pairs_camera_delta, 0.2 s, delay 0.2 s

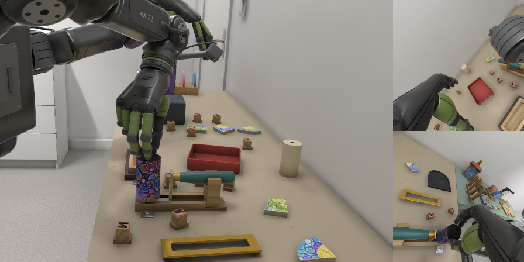R -85 29 685, -6 95 29, -30 26 -92, 35, tips 15 22 124, 24 71 125, 7 72 125, -10 41 66, -22 40 59. L -35 -186 901, -7 95 30, -98 -12 16, 96, tips 15 12 123, 21 -106 124, 4 -106 125, -13 -107 122, -28 -104 102. Base. Camera 358, 6 -95 -30

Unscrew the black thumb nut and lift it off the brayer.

R: position x=+1 y=+1 z=+0 rotation rx=+0.0 ry=+0.4 rz=+0.2 grip=-16 thumb thumb_x=+0 thumb_y=+8 thumb_z=+0 index index_x=+0 index_y=-9 index_z=+0 middle middle_x=+0 middle_y=-9 middle_z=+0 ring ring_x=+0 ring_y=+0 ring_z=+0 little little_x=+0 little_y=+0 little_z=+0 | L: position x=+0 y=+0 z=+0 rotation rx=+0.0 ry=+0.0 rz=-0.1 | base forward=+0 left=+0 turn_left=+0.0
